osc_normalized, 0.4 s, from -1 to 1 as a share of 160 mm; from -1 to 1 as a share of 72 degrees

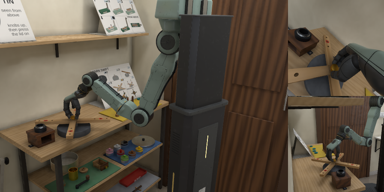R 547 299 919, -1 0 -100, 91 41 -1, 23, tips 17 32 148, 30 74 149, 8 74 149, -13 50 70. Base. Camera -822 855 1504, 75 -59 -30, -61 -79 2

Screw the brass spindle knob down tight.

[0.007, -0.007, 0.000, 0.003, 0.002, -0.479, 0.85, 0.006, -0.005, 0.002, 0.000, 0.000, 0.000, 0.000, 0.000, 0.000, 0.000, 0.005, -0.010, 0.000, 0.000, 0.000]
